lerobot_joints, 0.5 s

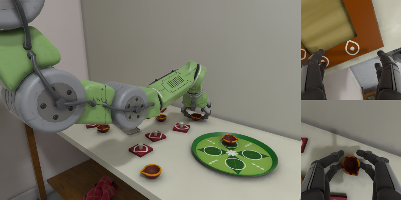R joints 8 17 42 42 36 -75 87, 751 -227 32, 62 16 -77, 25 -97 0, 29, tips 18 -24 146, 18 22 146, -18 28 147, -18 -28 147. L joints 39 10 63 39 127 141 142, 482 509 67, 4 1 -100, -58 -81 -3, 126, tips 18 74 147, 18 -74 147, -18 -74 147, -18 74 147. Torso joints 616. Base. Camera -45 -538 360, 78 54 -31, 56 -83 -1
{"right_j1.pos": 7.7, "right_j2.pos": 16.6, "right_j3.pos": 42.1, "right_j4.pos": 42.2, "right_j5.pos": 36.4, "right_j6.pos": -75.1, "right_j7.pos": 86.8, "right_grip.pos": 23, "right_thumb_x.pos": 18.4, "right_thumb_y.pos": -23.6, "right_thumb_z.pos": 145.7, "right_index_x.pos": 18.4, "right_index_y.pos": 21.7, "right_index_z.pos": 145.6, "right_middle_x.pos": -18.4, "right_middle_y.pos": 27.9, "right_middle_z.pos": 146.7, "right_ring_x.pos": -18.4, "right_ring_y.pos": -28.2, "right_ring_z.pos": 147.2, "left_j1.pos": 38.6, "left_j2.pos": 9.8, "left_j3.pos": 62.6, "left_j4.pos": 39.3, "left_j5.pos": 126.8, "left_j6.pos": 141.0, "left_j7.pos": 141.7, "left_grip.pos": 100, "left_thumb_x.pos": 18.4, "left_thumb_y.pos": 74.0, "left_thumb_z.pos": 146.6, "left_index_x.pos": 18.4, "left_index_y.pos": -74.1, "left_index_z.pos": 146.5, "left_middle_x.pos": -18.4, "left_middle_y.pos": -74.1, "left_middle_z.pos": 146.5, "left_ring_x.pos": -18.4, "left_ring_y.pos": 74.1, "left_ring_z.pos": 146.5, "t1.pos": 616.3, "forward.pos": 0.0, "left.pos": 0.0, "turn_left.pos": 0.0}

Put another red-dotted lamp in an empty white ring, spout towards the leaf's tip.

{"right_j1.pos": 11.8, "right_j2.pos": 3.9, "right_j3.pos": 56.8, "right_j4.pos": 51.6, "right_j5.pos": 39.2, "right_j6.pos": -88.3, "right_j7.pos": 96.4, "right_grip.pos": 27, "right_thumb_x.pos": 18.4, "right_thumb_y.pos": -25.1, "right_thumb_z.pos": 146.0, "right_index_x.pos": 18.4, "right_index_y.pos": 24.6, "right_index_z.pos": 146.2, "right_middle_x.pos": -18.4, "right_middle_y.pos": 21.3, "right_middle_z.pos": 146.2, "right_ring_x.pos": -18.4, "right_ring_y.pos": -21.5, "right_ring_z.pos": 146.5, "left_j1.pos": 38.5, "left_j2.pos": 9.7, "left_j3.pos": 62.7, "left_j4.pos": 39.3, "left_j5.pos": 126.7, "left_j6.pos": 141.0, "left_j7.pos": 141.7, "left_grip.pos": 100, "left_thumb_x.pos": 18.4, "left_thumb_y.pos": 74.0, "left_thumb_z.pos": 146.6, "left_index_x.pos": 18.4, "left_index_y.pos": -74.1, "left_index_z.pos": 146.5, "left_middle_x.pos": -18.4, "left_middle_y.pos": -74.1, "left_middle_z.pos": 146.5, "left_ring_x.pos": -18.4, "left_ring_y.pos": 74.1, "left_ring_z.pos": 146.5, "t1.pos": 616.3, "forward.pos": 0.1, "left.pos": 0.1, "turn_left.pos": 0.0}
